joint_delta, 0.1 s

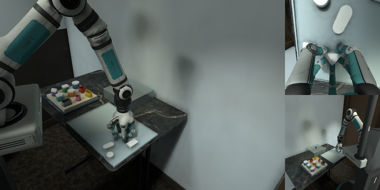R joints -6 40 120 0 21 -66, 495 42 779, 0 0 -100, 32 95 0, 40, tips 0 -30 146, 26 -9 146, 13 18 146, -19 26 146, -20 -6 146. Torso joints 681. Base. Camera 255 -662 1455, 37 77 -51, 91 -41 4

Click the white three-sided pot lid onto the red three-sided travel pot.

R474466512499523537483t500510496i485506494m491488493r509488494l516505492 B500500500
